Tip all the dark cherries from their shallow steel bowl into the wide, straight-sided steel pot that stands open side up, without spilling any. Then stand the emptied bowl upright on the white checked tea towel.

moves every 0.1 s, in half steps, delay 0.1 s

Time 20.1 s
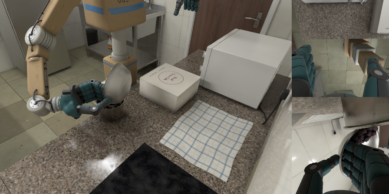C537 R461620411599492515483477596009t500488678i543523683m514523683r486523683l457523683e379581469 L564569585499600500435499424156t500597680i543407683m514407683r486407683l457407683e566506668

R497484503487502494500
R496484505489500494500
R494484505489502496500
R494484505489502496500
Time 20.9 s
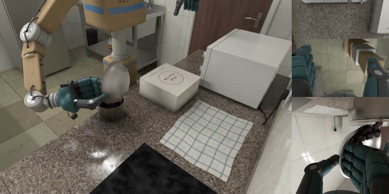C537 R459615411599491514486499599009t500488678i543522683m514522683r486522683l457522683e373579471 L564569585499600500435499424156t500597680i543407683m514407683r486407683l457407683e566506668

R494484506485502495500
R493482508484502497500
R491480510482502496500
R491478510480504496500
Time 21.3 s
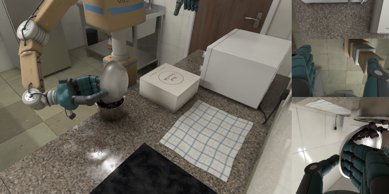C537 R458612412599491514487512598009t500488678i543522683m514522683r486522683l457522683e370577472 L564569585499600500435499424156t500597680i543407683m514407683r486407683l457407683e566506668

R490478512478504495500
R489476513477504493500
R488472513477504493500
R485468514475504494500
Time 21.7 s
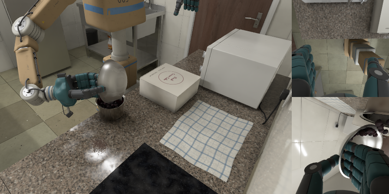C537 R455608414599490512492530595009t500488678i543522683m514522683r486522683l457522683e365573474 L564569585499600500435499424156t500597680i543407683m514407683r486407683l457407683e566506668

R482466517473506493500
R481468519473508492500
R481470519475506492500
R484474518477506493500
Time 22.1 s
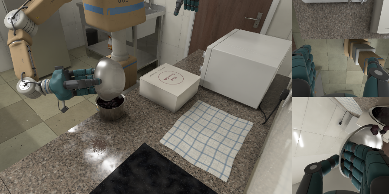C537 R451602417599488509499549587008t500488678i543522683m514522683r486522683l457522683e358567477 L564569585499600500435499424156t500597680i543407683m514407683r486407683l457407683e566506668

R489480513483504493500
R493488510489502494500
hold
R499494504
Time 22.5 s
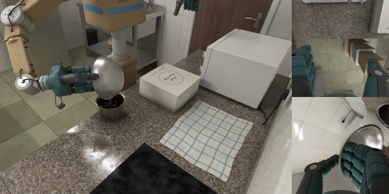C537 R449599419599485507503559581008t500488678i543522683m514522683r486522683l457522683e355564478 L564569585499600500435499424156t500597680i543407683m514407683r486407683l457407683e566506668

hold
hold
hold
hold
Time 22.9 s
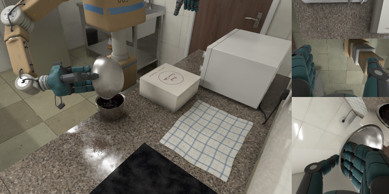C537 R449599419599485507503559581008t500488678i543522683m514522683r486522683l457522683e355563478 L564569585499600500435499424156t500597680i543407683m514407683r486407683l457407683e566506668

R501498504
hold
R501496504498502499500
hold
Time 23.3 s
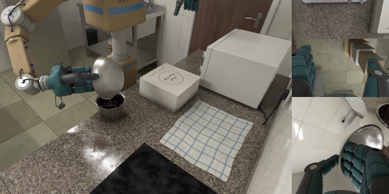C537 R449599419599485507503559581008t500488678i543522683m514522683r486522683l457522683e355564478 L564569585499600500435499424156t500597680i543407683m514407683r486407683l457407683e566506668

R499496504500500500500
hold
hold
hold
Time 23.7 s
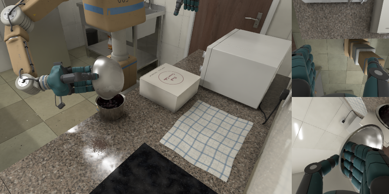C537 R449599419599485507503560580008t500488678i543522683m514522683r486522683l457522683e354563479 L564569585499600500435499424156t500597680i543407683m514407683r486407683l457407683e566506668

hold
hold
hold
hold
